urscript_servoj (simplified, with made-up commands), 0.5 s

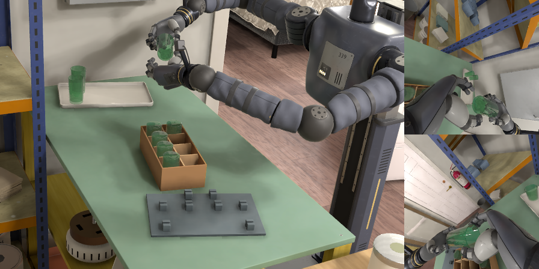R joints 69 92 -65 119 94 -26 91, 533 -309 1110, 39 88 -28, 85 -46 -25, 45, tips 15 15 124, 24 76 126, 6 75 125, -10 43 56, -22 42 51. L joints 75 6 -67 64 119 -42 64, 583 -213 1103, -47 -88 6, -75 44 50, 55, tips 15 -11 124, 24 -82 125, 6 -82 125, -10 -40 66, -21 -40 59. Torso joints 652. Base. Camera 1432 1296 1771, -49 -74 -46, -85 51 9
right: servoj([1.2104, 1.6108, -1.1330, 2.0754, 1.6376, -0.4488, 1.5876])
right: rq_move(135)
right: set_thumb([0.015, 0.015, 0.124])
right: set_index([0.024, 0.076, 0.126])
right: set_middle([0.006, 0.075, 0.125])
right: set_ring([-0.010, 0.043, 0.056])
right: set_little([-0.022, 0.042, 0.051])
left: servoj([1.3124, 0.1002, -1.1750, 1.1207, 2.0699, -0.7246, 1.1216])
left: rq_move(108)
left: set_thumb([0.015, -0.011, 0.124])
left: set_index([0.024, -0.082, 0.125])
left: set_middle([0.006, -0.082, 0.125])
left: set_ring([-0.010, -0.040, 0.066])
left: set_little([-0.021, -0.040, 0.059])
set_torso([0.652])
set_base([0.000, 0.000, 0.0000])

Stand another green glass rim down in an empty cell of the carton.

right: servoj([1.2104, 1.6112, -1.1330, 2.0761, 1.6374, -0.4479, 1.5882])
right: rq_move(175)
right: set_thumb([0.017, 0.037, 0.120])
right: set_index([0.023, 0.066, 0.123])
right: set_middle([0.006, 0.064, 0.122])
right: set_little([-0.021, 0.042, 0.051])
left: servoj([1.3183, 0.0701, -1.2025, 1.1439, 2.0343, -0.6668, 1.1839])
left: rq_move(112)
left: set_thumb([0.015, -0.014, 0.124])
left: set_index([0.024, -0.080, 0.125])
left: set_middle([0.006, -0.080, 0.125])
set_base([0.000, 0.000, 0.0004])
